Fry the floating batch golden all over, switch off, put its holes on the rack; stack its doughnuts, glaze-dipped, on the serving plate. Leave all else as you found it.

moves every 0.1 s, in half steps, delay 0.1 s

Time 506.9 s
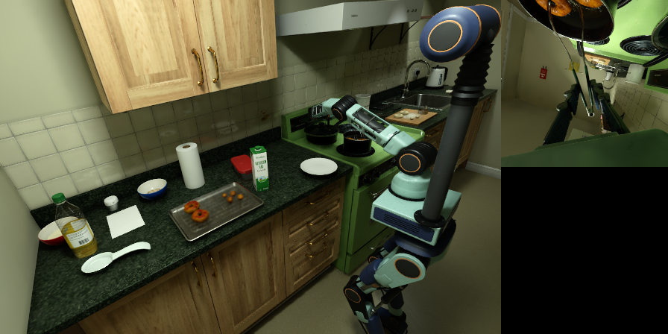C527 R648623641591522536458552575029e602583533

R496508509493498496500
hold
hold
hold
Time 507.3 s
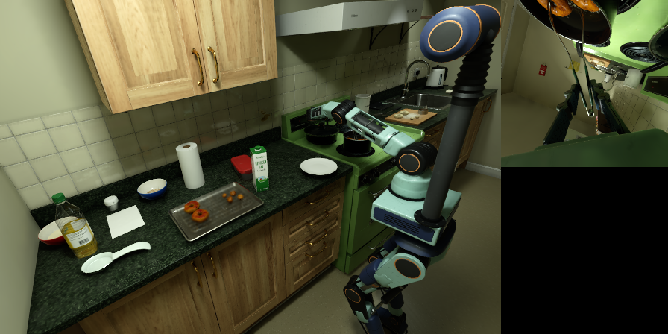C527 R648624642591521536459555572029e603585535

hold
R500500500500500500490
R500500500500500500490
R500500500500500500490
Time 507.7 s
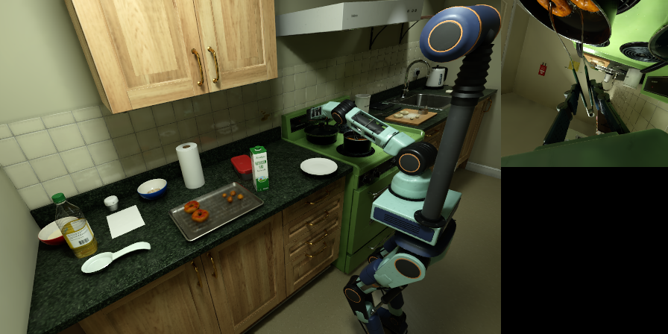C527 R648624642591521536459555572021e603585535

R500500500500500500493
hold
hold
hold
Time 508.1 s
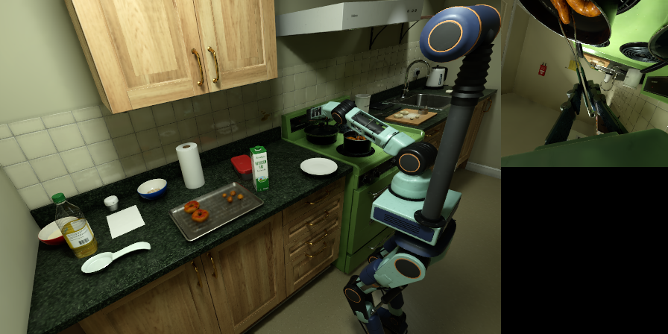C527 R648624642591521536458555572017e603585535

hold
R498496500500500500508
R498476500
R500454500
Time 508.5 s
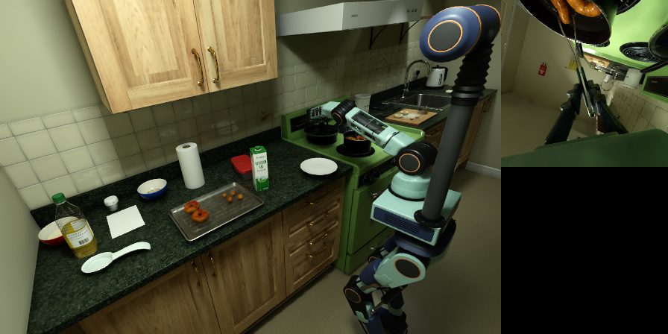C527 R648623642591521536459555572018e603584534

R503436496504500501500
R506428491508500502500
R510424482513500507500
R516422471518500512500
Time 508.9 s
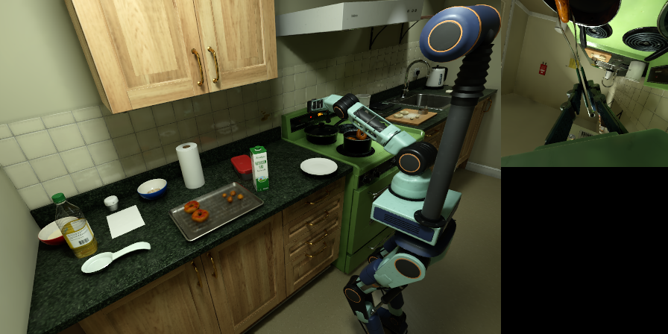C527 R649608640590522537457550575018e604574530

R520422463521498515500
R520426461519494516500
R518434463514486519500
R515444466508478522500
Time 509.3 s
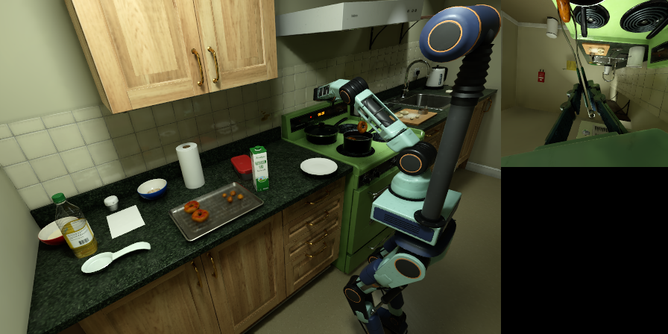C527 R653592632584527546447533578018e607553515

R512450470506472522500
R512454474504472521500
R511456476504472521500
R513460478504474519500
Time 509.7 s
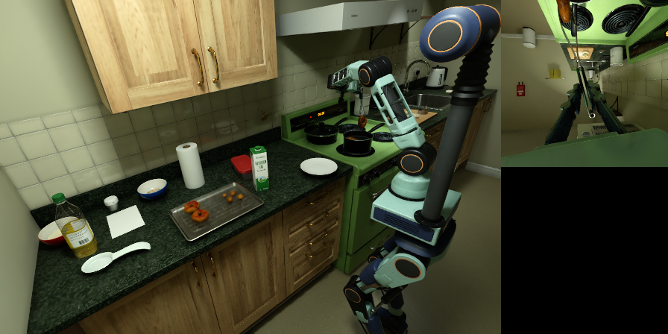C527 R656581626567538564427520565018e620534497

R510468484503478517500
R506478489501484513500
R503488495
R502496498500498500500
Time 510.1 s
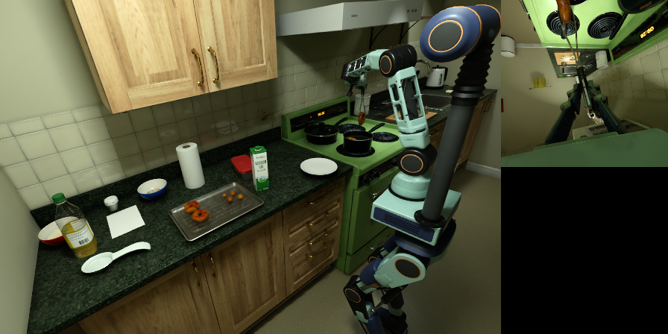C527 R657576623555542572418511556018e630528488

hold
hold
hold
R498500500502500500500
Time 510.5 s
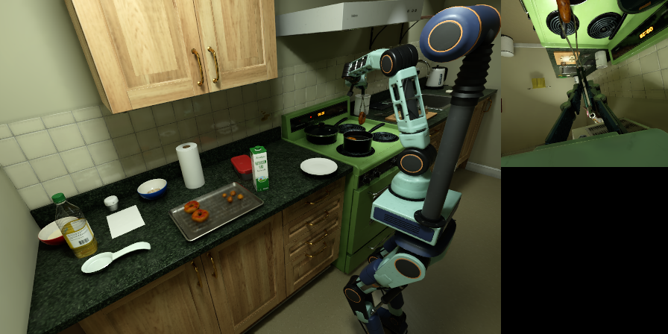C527 R658576624555542572418512556018e630528488

R495500503502498500500
R483502511502494502500
R467506522503488505500
R449510530507482506500e487504503
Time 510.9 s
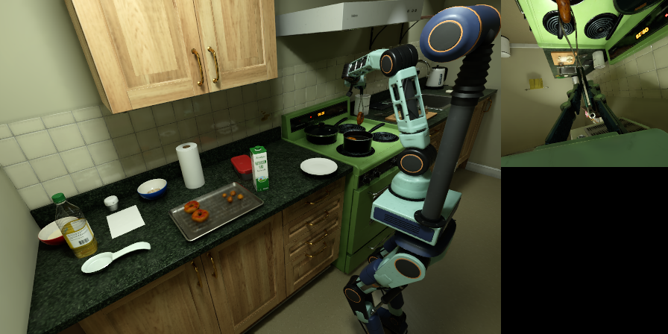C527 R654577626551542575415509552018e629529488

R433514537509476508500e483504505
R416516540510470512500e484506507
R402518541509466514500e484506507
R388520538509464516500e480508508
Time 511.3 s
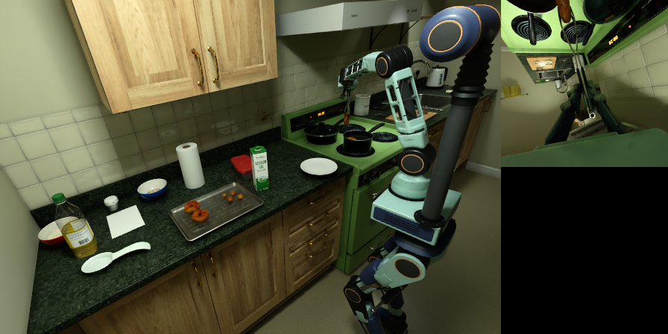C527 R636580635530540587406499533018e625530489

R381520530508462518500e468512506
R390518520507464518500e454516503
R402516510505468517500
R399514505505468517500
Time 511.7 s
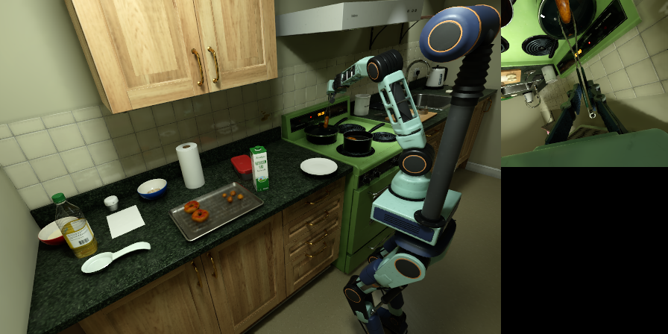C527 R612584639501537593401485507018e617533490

R389514501504466519500e464516507
R391512496504466519500e508502512
R400510489502466519500e533494517
R384510476499460522500e536494522
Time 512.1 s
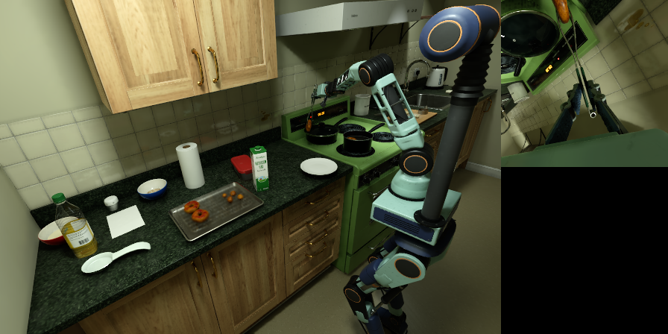C527 R589588639473533590406471482018e615535493

R356510458498450528500e524500523
R347510441496446530500e508506522
R361510430492450527500e496510518
R385506427489454522500e491510514
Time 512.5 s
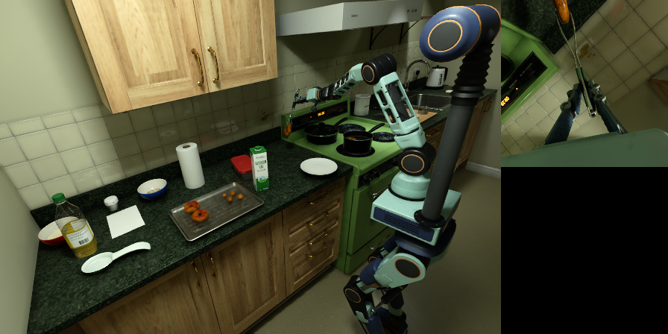C527 R558590627436526572426452452018e617536497

R404502429490458518500e491510512
R424500435490464516500e492508511
R444498445491472512500e492508507
R460498457494478509500e493506505
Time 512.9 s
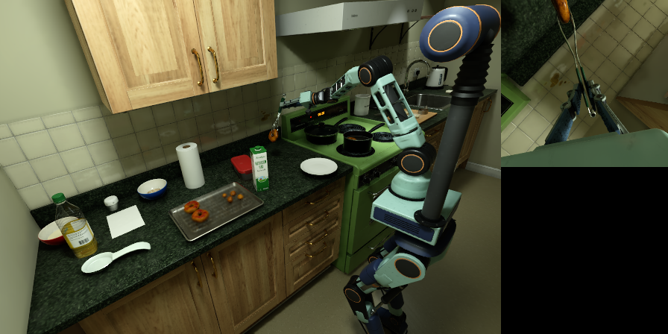C527 R541590613417522550447441439018e615537499

R476498470497486505500
R489498485
hold
R500500500500498500500
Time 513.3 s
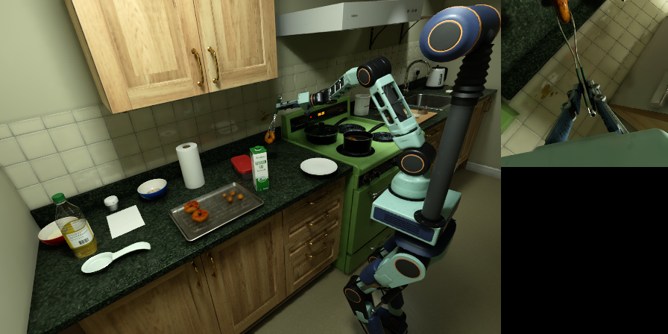C527 R537590608413521545453439437018e615538499

hold
hold
hold
B500501500
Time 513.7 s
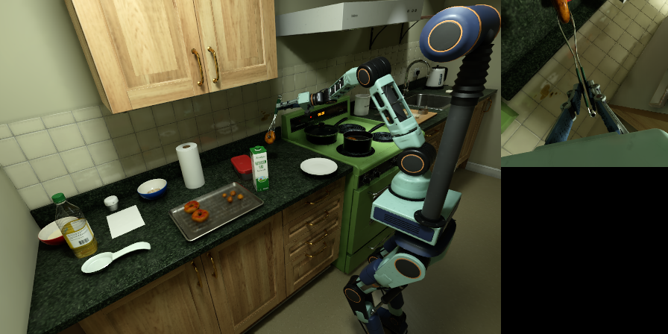C527 R537590608413521544453439436018e615538500

B500502500
B501504500
B501506500
B501507500
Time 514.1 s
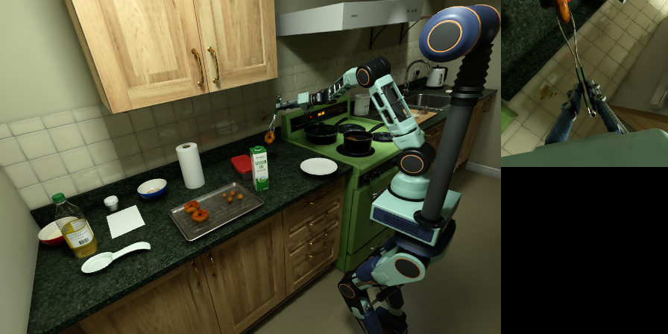C527 R536590608413521544453439436018e613538499

B501509500
B502511500
B502512500
B502514500
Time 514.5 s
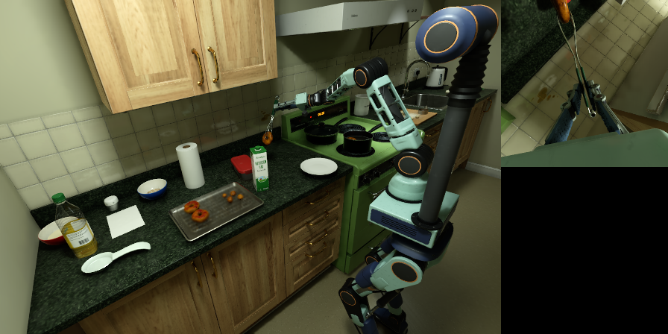C527 R532590605413521544453439436018e609538496

B502516500
B502517500
B503518500
B503520499
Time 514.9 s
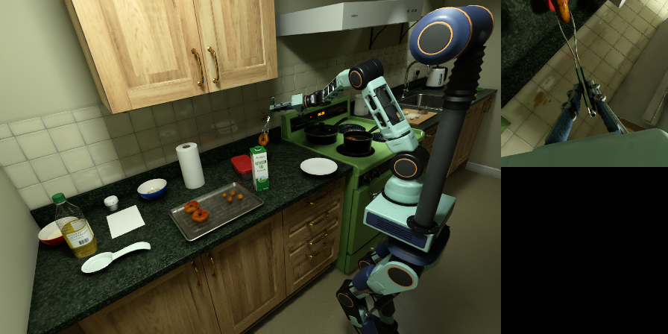C527 R526590601413521544453439436018e603538492

B503522499
B503524500
B504525500
B504526500
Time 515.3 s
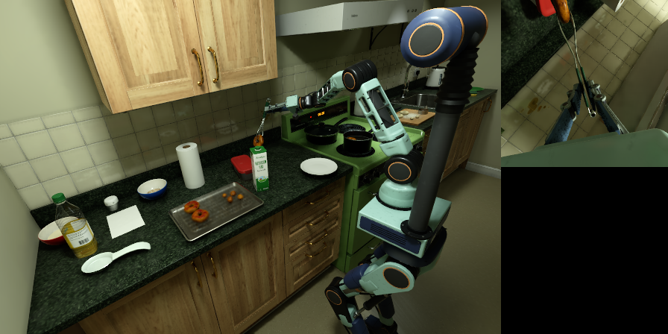C527 R517590596413521544453439436018e595538487

B504527500
B504528500
B504530500
B504531500
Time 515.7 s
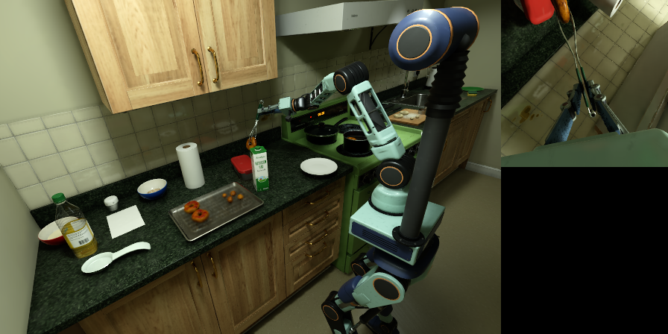C527 R507590589413521544453439436018e584538480

B505532500
B505533500
B505534500
B505535499
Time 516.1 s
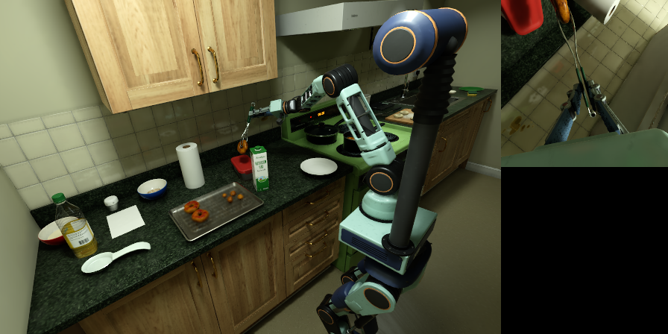C527 R494590581413521544453439436018e572538472

B505536499
B505536500
B505537500
B505538500
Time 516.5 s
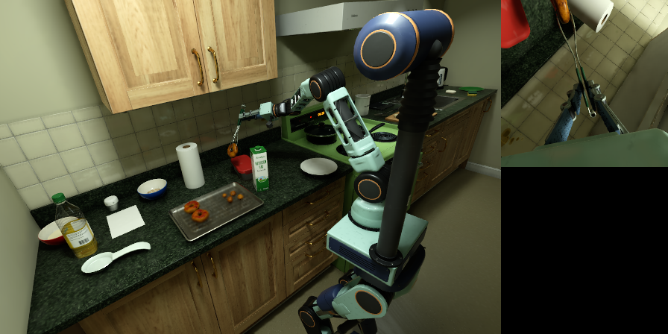C527 R481590572413521544453439436018e558538463

B506539500
B506539500
B506539500
R500498498500500502500 B506540500
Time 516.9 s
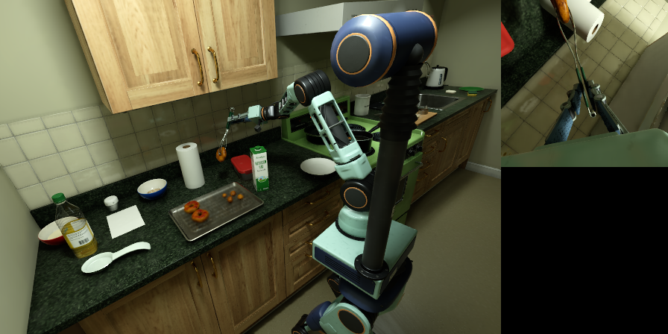C527 R467590563413521544453439436018e543538453

B506540500
B505540499
B505541499
B506541500
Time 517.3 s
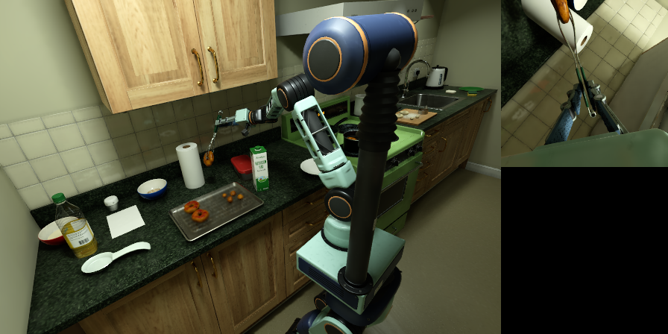C527 R452590553413520544453439436018e529538444

B506541500
B506540500
B506540500
B506540500
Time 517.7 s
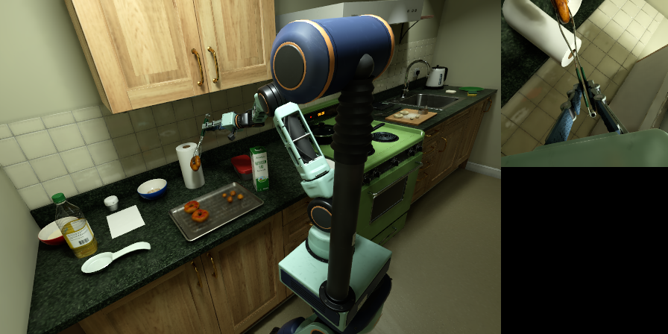C527 R437590543413520544453439436018e513538434

B506540500
R500500500 B505539500
B505539499
B506539499
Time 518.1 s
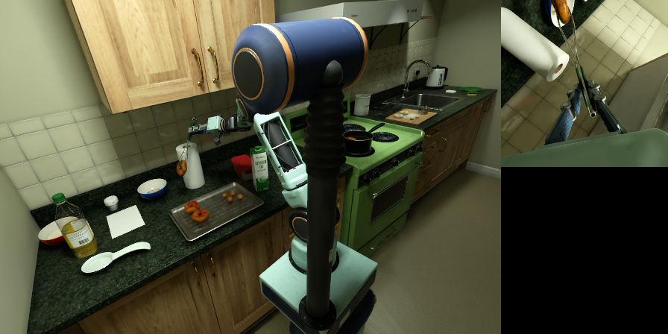C527 R422590534413520545453439437018e499538424

B506538500
B505538500
B505537500
B505535500
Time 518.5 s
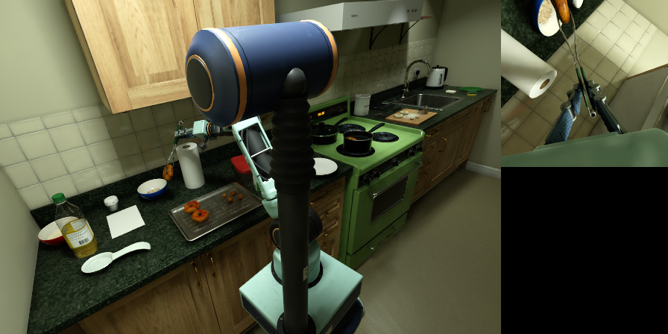C527 R408590524413520545453439437018e484538415

B505534500
B505534500
B505533500
B505532500
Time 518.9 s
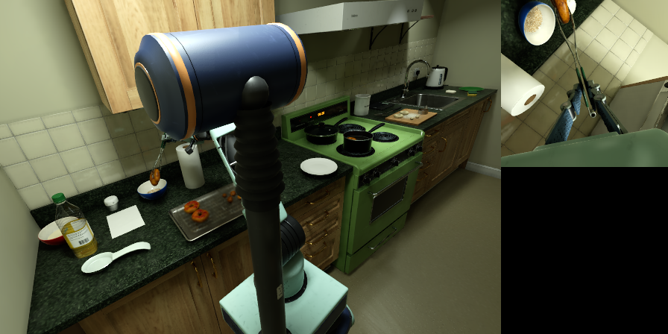C527 R395590516413520545453439437018e472538407

B504531499
B504529499
B504528500
B504527500
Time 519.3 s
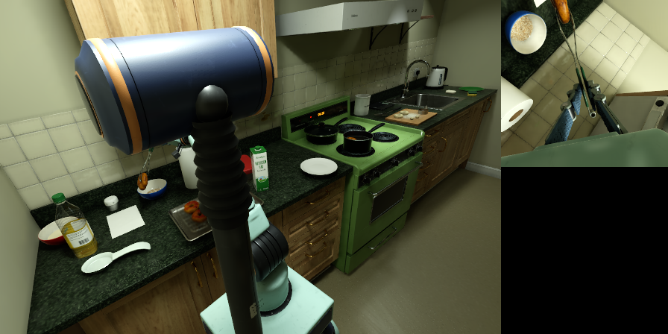C527 R384590509413520545453439437018e461538400

B504526500
B503524500
B503522500
B503521500
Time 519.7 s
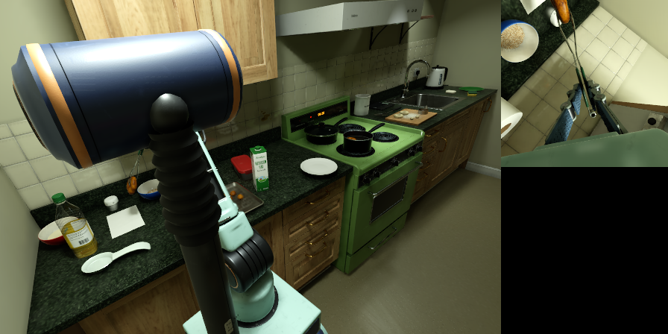C527 R375590504413520545453439437018e452538394

B503520500
B503519500
B502517500
B502515500
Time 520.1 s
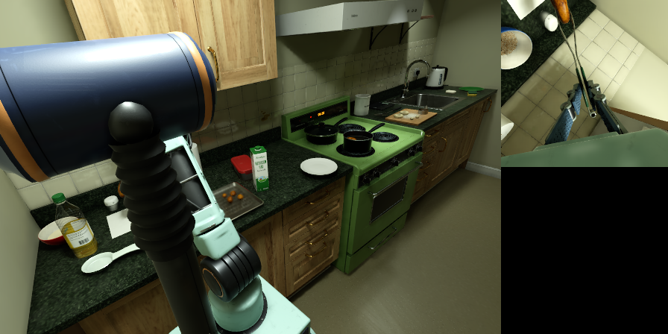C527 R368590499413520545453439437018e445538390

B502513500
B502512500
B501510500
B501509500
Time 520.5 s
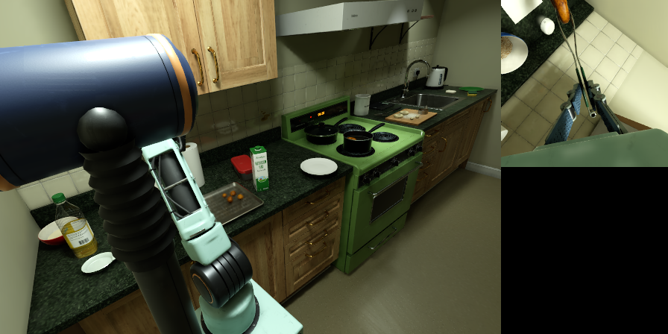C527 R363590496413520545453439437018e440538387

B501507500
B501505500
B501503500
hold
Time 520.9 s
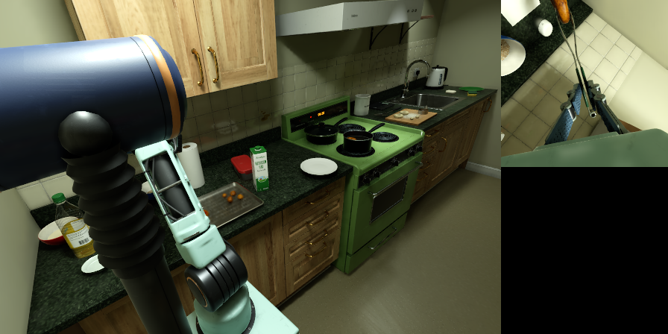C527 R362590495413520545453439437018e438538385

hold
hold
R477502501500496502500
R449506502502492502500
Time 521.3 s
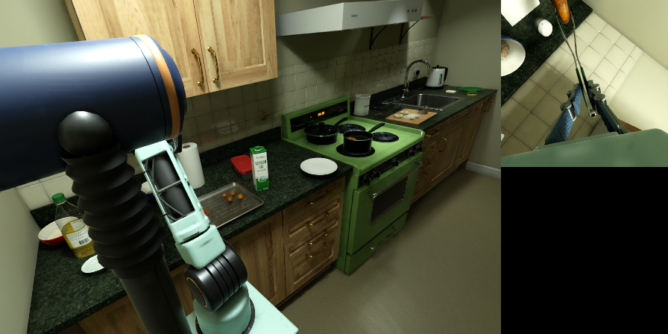C527 R360590495412520544454438436018e437539386

R422512504502488502500
R403512502503484505500
R395512503503482507500
R395514503503482507500
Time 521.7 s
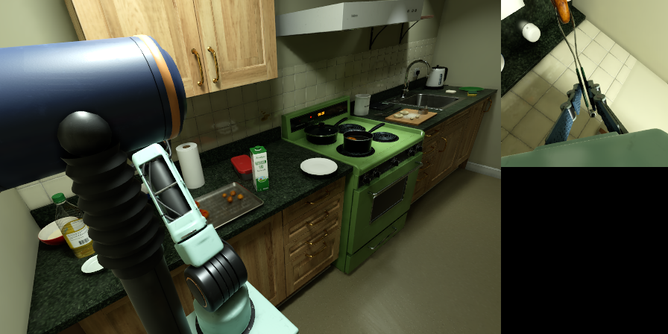C527 R340593496407517533463438430018e429548394

R398518499501484506500
R401522494501486506500
R404526488501486506500
R407530485501488506500
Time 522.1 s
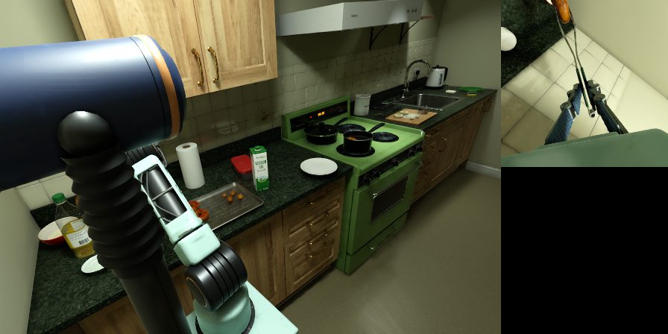C527 R318598494403514522474438426018e420562402

R412536480501490506500
R417540477499492506500
R425546476499492506500
R435552478499494506500
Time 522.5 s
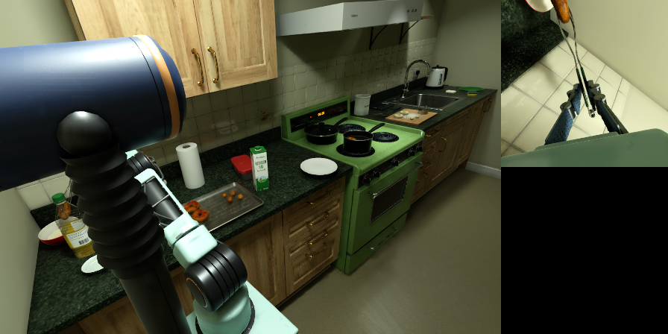C527 R300606489402510514482436425018e413577407

R458562485
R480570490500498502500
R495568493
R501562496
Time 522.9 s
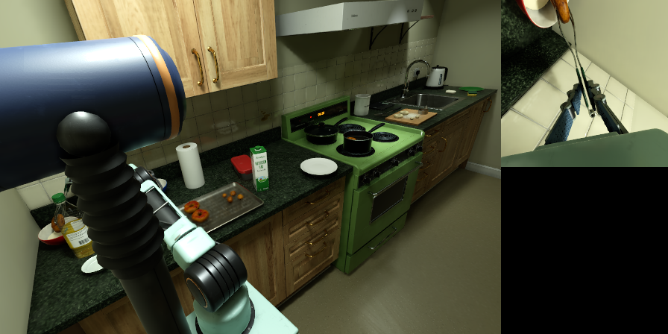C527 R294621487401508513485436425018e410587409

R501550496
R499540496500500500510
R500528498500500500505
R500522500
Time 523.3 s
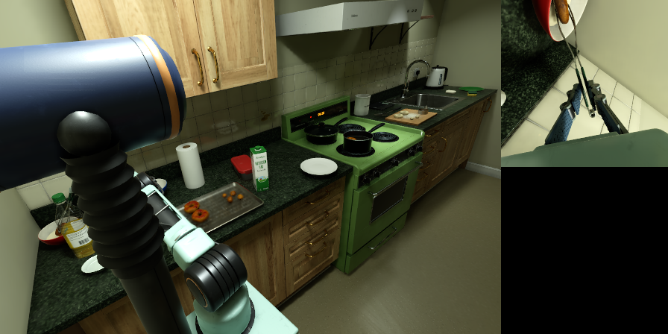C527 R294630486401508513485436425025e409592410

R500512500
R500504500500500500497
hold
R500500500500500500492
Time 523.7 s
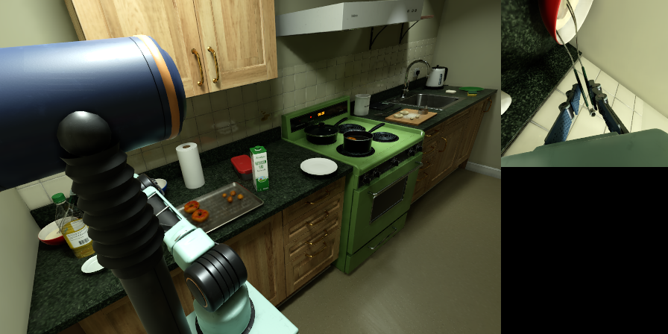C527 R294632486401508513485436425022e409593410

R500500500
hold
hold
R500496500
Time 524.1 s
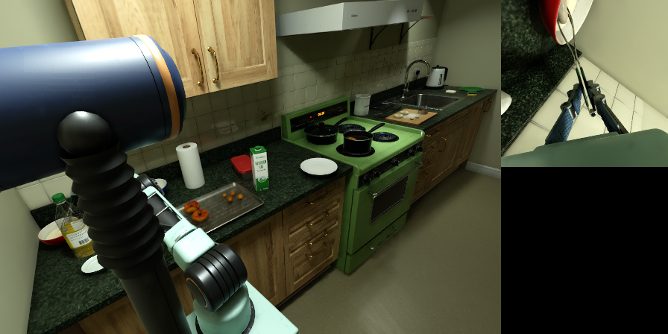C527 R294632486401508513485436425017e409593410

R500482500
R500464500500500500496
R500446500500500500509
R500434500
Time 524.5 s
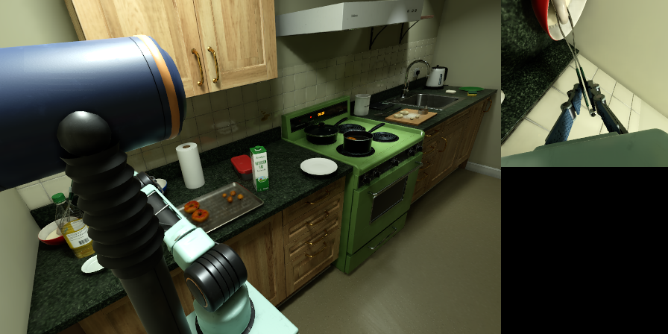C527 R294625486401508513485436425018e409589409

R500424498502498500500
R502422492507496504507
R502438482517492508500
R502460472527488510500
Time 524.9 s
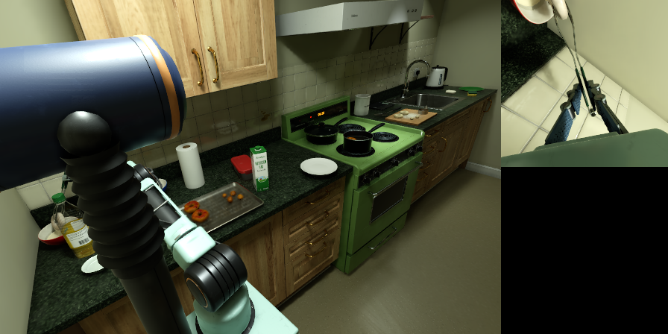C527 R294609484401506510489441420018e411582407

R501472467530486512500
R503474466532484513500
R505476464532484511500
R507478465532484511500
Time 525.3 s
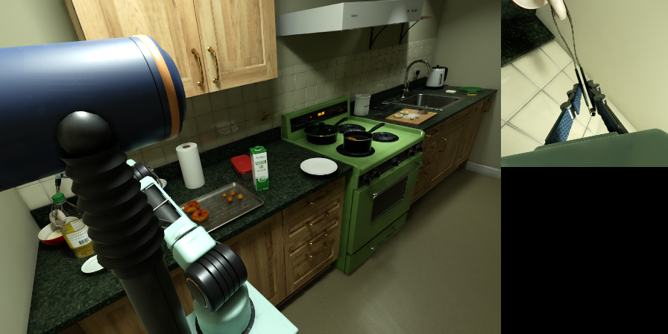C527 R295604477400496499502461408018e411581407

R508480463532484511500
R508484463531484510500
R510486463531486510500
R509488465531486510500
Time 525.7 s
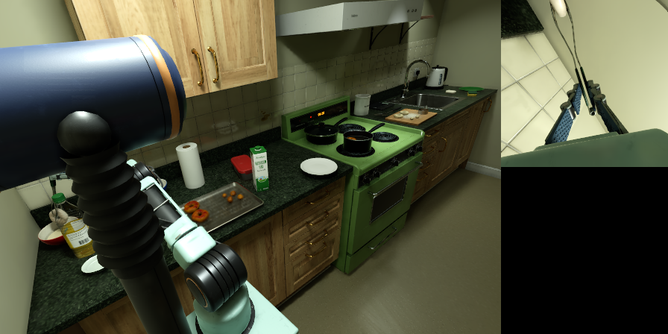C527 R297600469401490487515485402018e411581408

R508490471525488509500
R506496481517490508500
R504498489
hold
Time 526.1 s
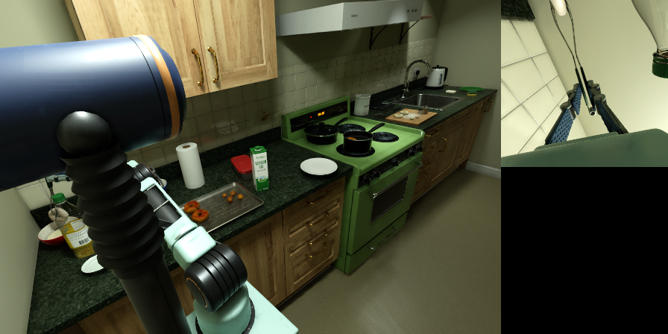C527 R298599464403487478522500402018e411583408

R500498500500500500500
hold
hold
hold
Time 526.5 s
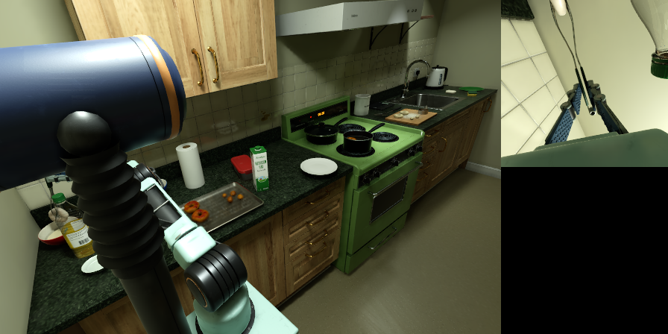C527 R298599464403487478522500402018e412583408

hold
hold
hold
hold
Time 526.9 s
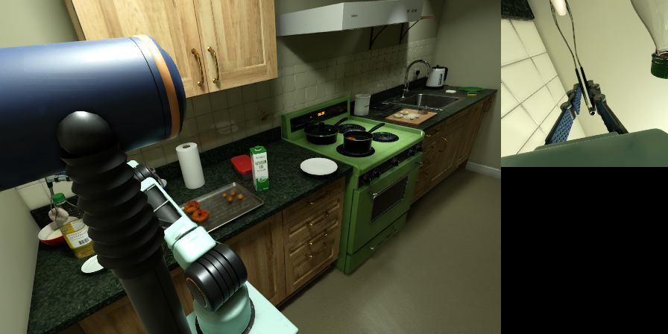C527 R298599464403487478522500402018e412583408

hold
hold
hold
hold
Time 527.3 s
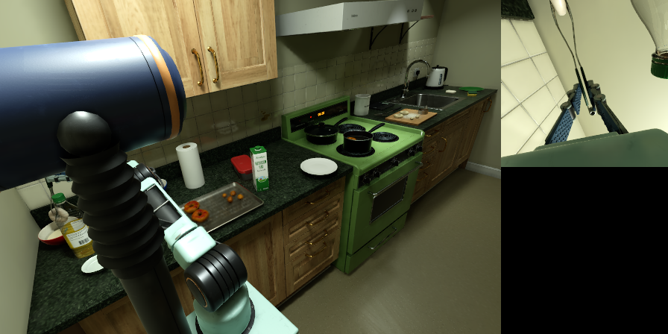C527 R298599464403487478522500402018e412583408

hold
hold
R490492498501502494500
R478484496500502490500
